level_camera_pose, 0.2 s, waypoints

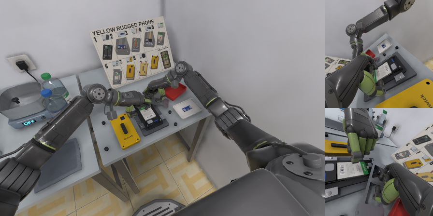R -49 526 505, -20 96 -18, -96 -15 24, 13, tips 17 27 106, 17 67 108, 7 44 74, -10 40 66, -21 39 59. L -93 494 402, 19 98 10, -85 21 -48, 21, tips 17 -22 107, 17 -72 108, 7 -44 74, -10 -40 66, -21 -39 59. Base. Head -23 49. Camera 537, 0 76 65, 100 0 0
R488632376480596482404485524013t500500500i500500500m500500500r500500500l500500500 L477623350519598510415521452021t500500500i500500500m500500500r500500500l500500500 B500500500 E500500

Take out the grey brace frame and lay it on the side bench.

R488631376479596483405484526009t500505500i500495500 L477623350518598510415521452021l500500499
